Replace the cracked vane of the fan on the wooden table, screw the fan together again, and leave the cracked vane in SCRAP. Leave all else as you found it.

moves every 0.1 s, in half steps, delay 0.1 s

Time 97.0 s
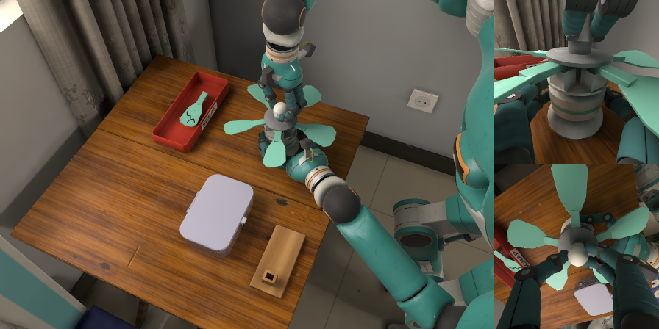C555 R508673403500600500559500419020t500481645i512519646m488519646e546619468 L509692402454512588589500546068t500543645i512458647m488458646e582701294

R502500500500616498500t500510496i500494498m500492497e500494500
R502500498500616500500m500492498
R502500498500616500500
R502500498498616498500
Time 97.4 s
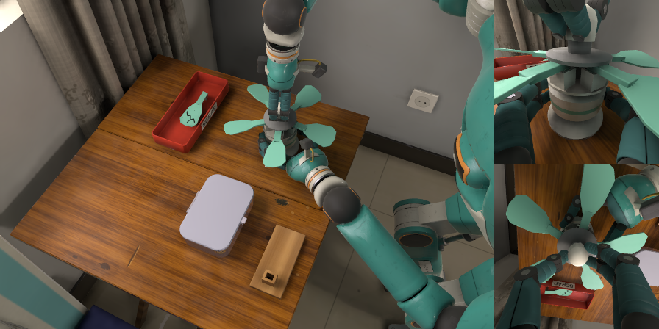C555 R509673403500600501475500403021t500481645i512519646m488519646e546618468 L509692402454512588589500546068t500543645i512458646m488458646e582701294

R502500498498616498500
R502500498498616500500t500511496i500493498m500491497e500494500
R502500496500616500500
R500500496500616498500
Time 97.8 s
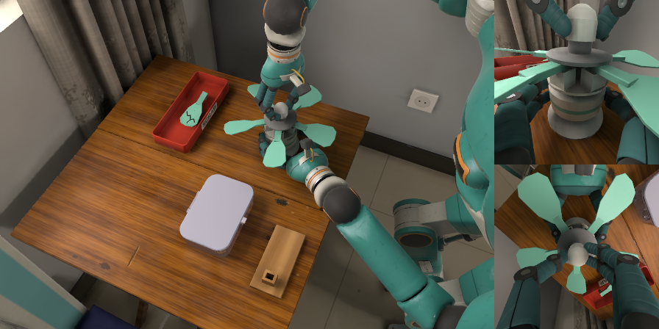C555 R509673403500600500410500457020t500481645i512518646m488519646e546618468 L509692402454512588589500546068t500543645i512458647m488458646e582701294

R500500496498616498500
R500500498498616500500 Lt500465492i500531491
R500500498500618500500e500494500
R498500498500618498500
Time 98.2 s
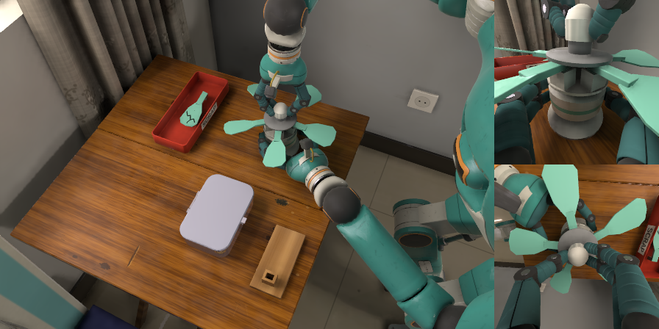C555 R509673403500600500410500543020t500481645i512518646m488519646e546619468 L509692402454512588589500546068t500543645i512458646m488458646e582701294

R498500498498616498500
R498500498498616500500
R498500498500616500500
R498500498500608498500e498494498
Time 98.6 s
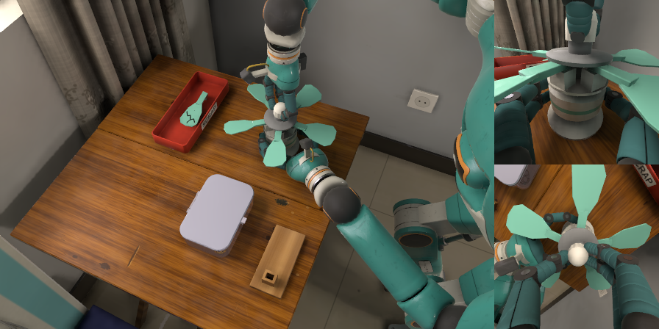C555 R509673402500600500476500597020t500481645i512519646m488519646e546619468 L509692402454512588589500546068t500543645i512458646m488458646e582701294

R498500500500568500500
R498500500500524500500
hold
hold
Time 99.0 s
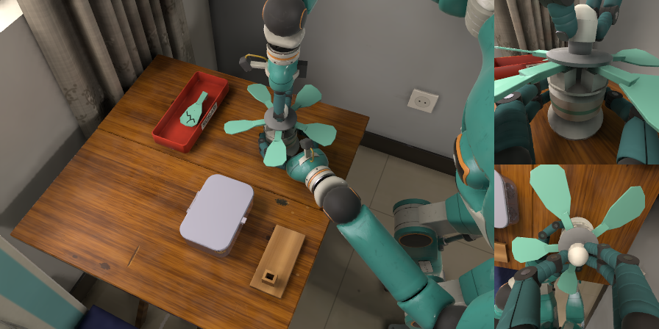C555 R509673402500600500517500599020t500481645i512519646m488519646e546618467 L509692402454512588589500546068t500543645i512458646m488458646e582701294

Rt500505498i500497499m500496499
R498500500500492500500t500501500i500499500m500499500
R498500500500454500500t500499500i500501500m500501500
R500500502500412502500t500497500i500503500m500503500
R500500502500392502500t500496500i500504500m500504500
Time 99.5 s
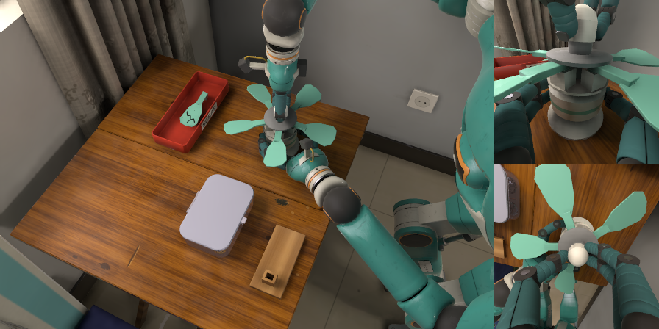C555 R509673402500600500502500600023t500480645i512520646m488520646e545618467 L509692402454512588589500546068t500543645i512459646m488458646e582701294

R500500504500390500500
R500500502502390500500t500497500e500496500
R500500500502388502500
R500500500500388502500t500498500i500501500m500501500
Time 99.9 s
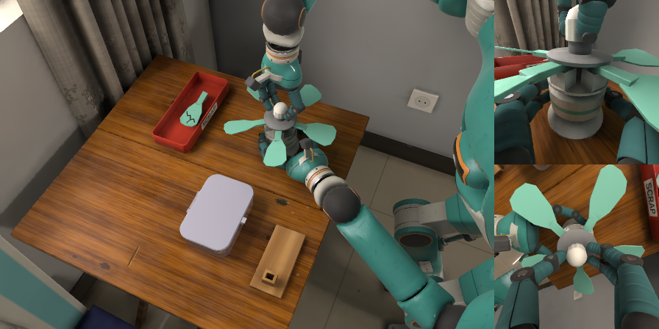C555 R509673403500600500428500569031t500476645i512523646m488524647e546618467 L508692402454512588589500547068t500543645i512459646m488458646e582701294

R502502500500390500500i500501500
R500500500500390500500
R500500500500390502500i500501500e500494500
R500500500500388502500
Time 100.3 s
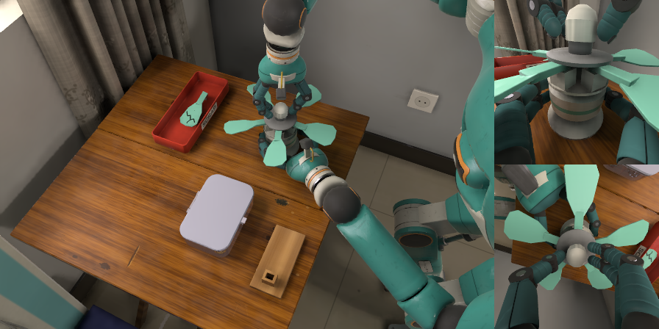C555 R509673403500600500400500492033t500474645i512524646m488525647e546619467 L508692402454512588589500546068t500543645i512459646m488458646e582701294

R500498500502388502500
R500500500502390500500
R500502500502390500500
R500500500500390500500e500496500
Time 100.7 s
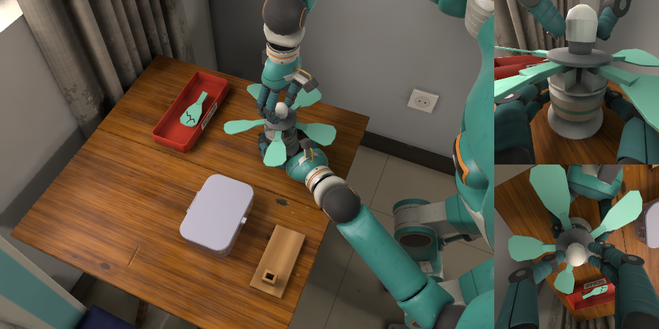C555 R509673403500600500439500420034t500474645i512525646m488525647e546619467 L508692402454512588589500547068t500543645i512459646m488458646e582701294

R500498500500390502500
R500500500500388502500
R500500500500388500500
R500500500502390500500e500498500
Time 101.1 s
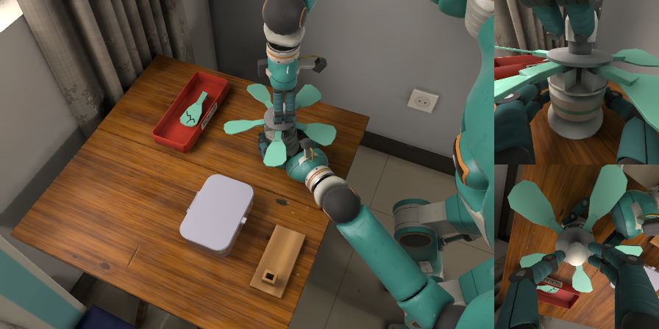C555 R509673403500600500519500402034t500474645i512525646m488525647e546619468 L508692402454512588589500547068t500543645i512459646m488458646e582702294

R500500500502390502500
R500500500500390502500
R502502500500396500500
R500500500500436500500
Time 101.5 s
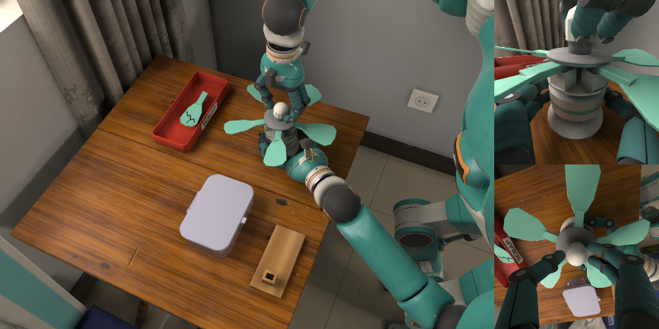C555 R509673403500600500586500449034t500474645i512525646m488525647e546619467 L508692402454512588589500546068t500543645i512459646m488458646e582701294

R500500498500478500500
hold
R500498500
hold
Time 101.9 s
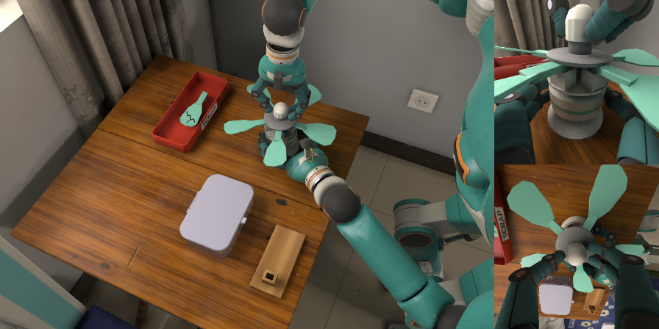C555 R509673403500600500597500475034t500474645i512525646m488525647e546619467 L508692402454512588589500547068t500543645i512459646m488458646e582701294

hold
R498500500t500505500i500496500m500495500
R496498498
R496498498i500496500m500495500
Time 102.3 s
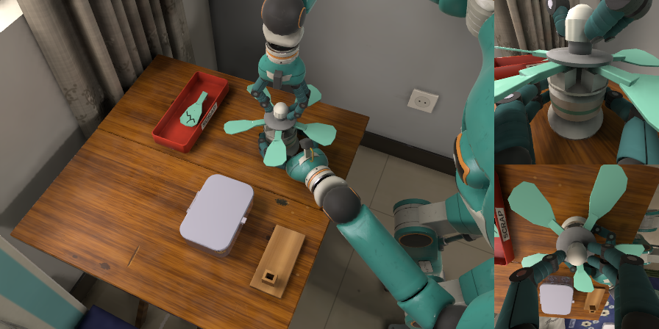C555 R508673403500600500597500475029t500476645i512523646m488523647e546619467 L508692402454512588589500547068t500543645i512459646m488458646e582701294

Rt500505500i500496500m500495500
Ri500501500m500495500
R500500500500508502500t500502500m500495500
R498500500500542500500t500506498i500495499m500496499e502492504
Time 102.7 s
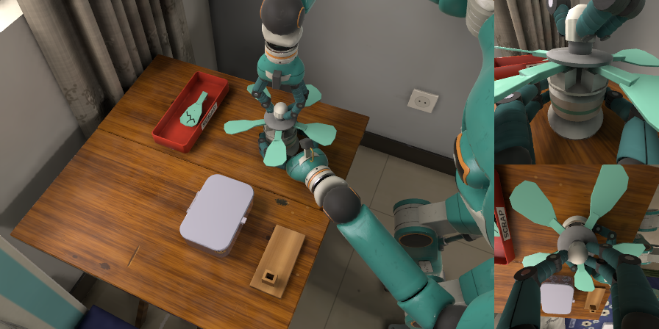C555 R508673402500600500597500474023t500480646i512522647m488518647e545619467 L508692402454512588589500547068t500543645i512459646m488458646e582701294

R498502502500578498500t500518492i500484495m500487494
R500500504500596500500t500525488i500478492m500482492
R500500504500600500500
R500500504500600498500m500483493
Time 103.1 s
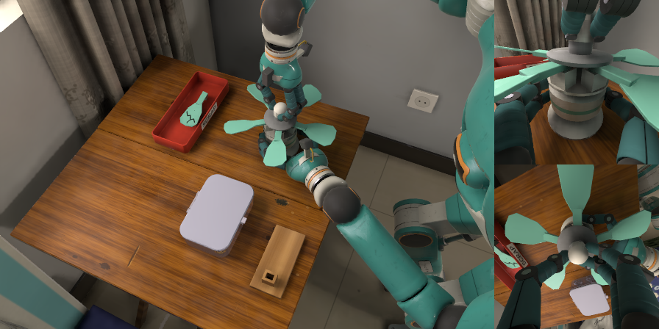C555 R508673403500600500566500425018t500483645i512521646m488516646e546619467 L508692402454512588589500546068t500543645i512459646m488458646e582701294

R502500502500600498500
R502498502500600500500e502494504
R502500502500600500500
R502500500500600500500
